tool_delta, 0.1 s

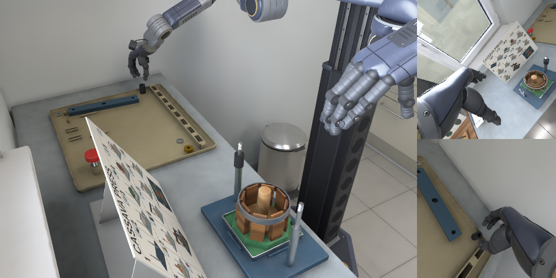R -264 642 1299, 0 100 0, -77 1 64, 34, tips 15 22 125, 24 72 126, 6 71 126, -10 40 66, -22 39 59. L 223 280 442, 0 100 0, 99 0 14, 96, tips 15 12 123, 21 -106 124, 4 -106 125, -13 -107 122, -28 -104 102. Base. Camera 725, 0 59 81, 100 1 0

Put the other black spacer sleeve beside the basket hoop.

R497507518499501502501t500500500r500500500l500500499 L500500475500500500500 B500500500
